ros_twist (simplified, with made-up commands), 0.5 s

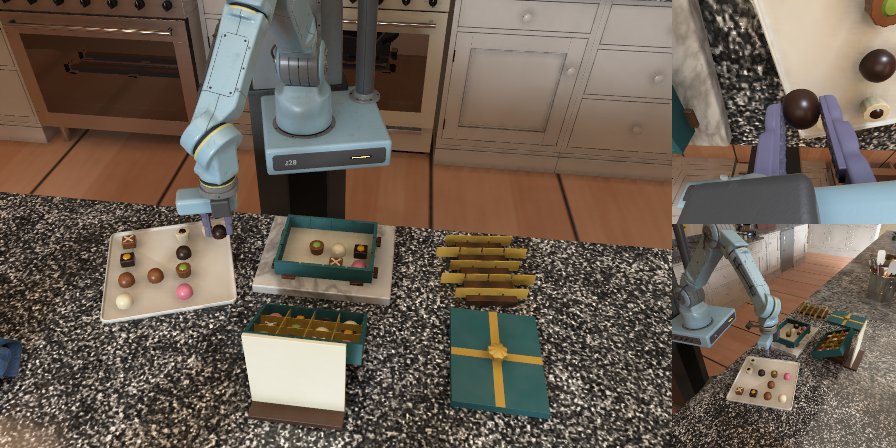R 549 -194 68, 0 0 -100, 2 -100 0, 26. Base. Camera 1369 -103 761, -75 11 -65, 14 99 0

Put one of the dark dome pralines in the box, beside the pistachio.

twist: {linear: {x: 0.096, y: 0.196, z: 0.027}, angular: {x: 0.00, y: 0.01, z: -0.33}}
gripper: {position: 0.020}
cmd_vel: {linear: {x: 0.000, y: 0.000}, angular: {z: 0.000}}
